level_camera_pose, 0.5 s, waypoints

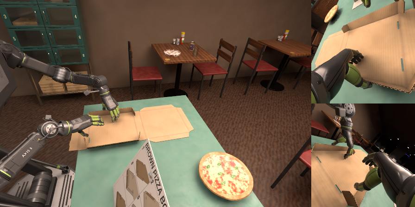R -296 640 656, 34 88 34, 63 -48 61, 77, tips 16 2 124, 21 93 125, 4 93 125, -12 94 122, -28 95 107. L -266 719 853, -12 99 8, -73 -14 66, 83, tips 13 4 124, 21 -97 125, 3 -90 124, -12 -88 122, -27 -90 109. Base. Camera 742, 2 58 81, 100 -4 0
R426660414534588534563452561077t500500500i500500500m500500500r500500500l500500500 L434680463488599508427486566083t500500500i500500500m500500500r500500500l500500500 B500500500

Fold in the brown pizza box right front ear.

R426660414534588534563452561078t499499501 L432683463484598510427481566068t502496501i499505501m501498501
